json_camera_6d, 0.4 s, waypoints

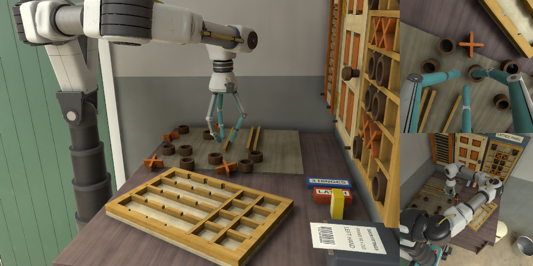R 76 14 1079, 4 95 32, -94 -7 34, 28, tips 0 -21 200, 18 10 200, -18 10 199. Base. Camera 458, -4 -95 -32
{"arm": {"position": [0.076, 0.014, 1.079], "rotation": [-0.346, 0.310, -0.885, -0.937, -0.071, 0.341], "gripper": 0.028, "thumb": [0.000, -0.021, 0.200], "index": [0.018, 0.010, 0.200], "middle": [-0.018, 0.010, 0.199]}, "base": [0.000, 0.000, 0.000]}

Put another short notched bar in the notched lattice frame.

{"arm": {"position": [0.095, -0.021, 1.244], "rotation": [-0.219, 0.323, -0.921, -0.975, -0.030, 0.221], "gripper": 0.028, "thumb": [0.000, -0.021, 0.200], "index": [0.017, 0.010, 0.200], "middle": [-0.018, 0.010, 0.199]}, "base": [0.000, 0.000, 0.000]}
